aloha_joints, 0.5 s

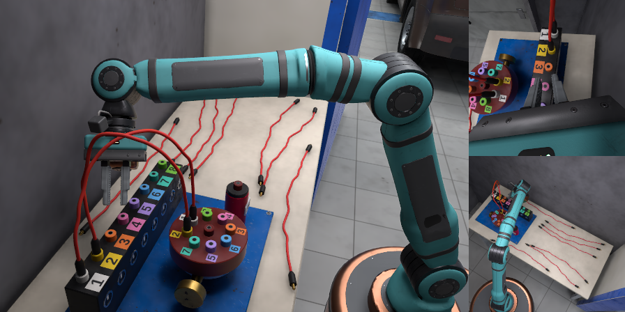R joints -8 22 75 38 86 83, 848 247 173, -11 61 -79, 98 18 0, 21. Base. Camera 600 834 704, 4 -83 -56, -99 -10 7
[-0.136, 0.386, 1.302, 0.666, 1.503, 1.454, 0.19, 0.000, 0.000, 0.000]

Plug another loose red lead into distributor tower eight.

[0.013, 0.249, 1.465, 0.596, 1.461, 1.464, 0.22, 0.000, 0.000, 0.000]
